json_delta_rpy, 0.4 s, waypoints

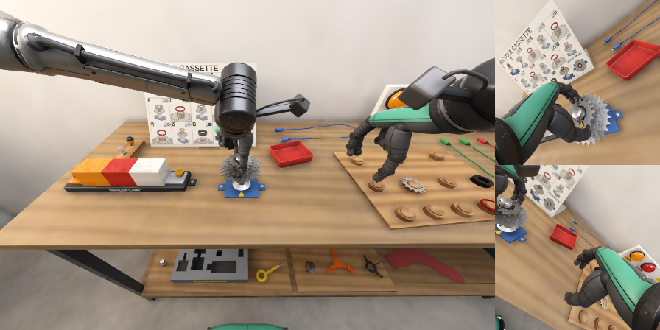R 409 -238 1054, 0 0 -100, 100 9 0, 60, tips 15 9 124, 24 84 125, 7 84 125, -10 40 66, -21 39 60. L 489 18 998, 2 0 -100, -98 -18 -2, 63, tips 15 -7 125, 23 -85 126, 6 -85 125, -10 -43 56, -22 -42 51. Base. Head 0 33. Camera 158 0 1272, 74 0 -67, 0 -100 0

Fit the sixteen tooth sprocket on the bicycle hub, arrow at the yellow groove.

{"right": {"position": {"x": 0.0, "y": -0.2, "z": -0.1}, "thumb": {"thumb_x": 0.1, "thumb_y": 0.2, "thumb_z": 0.0}, "index": {"index_x": -0.1, "index_y": -0.5, "index_z": 0.0}, "middle": {"middle_x": 0.0, "middle_y": -0.4, "middle_z": 0.0}, "ring": {"ring_x": -0.1, "ring_y": -0.1, "ring_z": 0.0}, "little": {"little_x": -0.1, "little_y": 0.2, "little_z": -0.5}}, "left": {"position": {"x": 0.1, "y": -0.3, "z": 0.1}, "grip": 0.72, "thumb": {"thumb_x": -0.2, "thumb_y": 2.5, "thumb_z": -0.1}, "index": {"index_x": 0.2, "index_y": -2.5, "index_z": 0.2}, "middle": {"middle_x": -0.1, "middle_y": -3.5, "middle_z": 0.1}, "ring": {"ring_x": -0.2, "ring_y": 0.6, "ring_z": -0.2}, "little": {"little_x": 0.7, "little_y": 0.8, "little_z": 0.7}}}
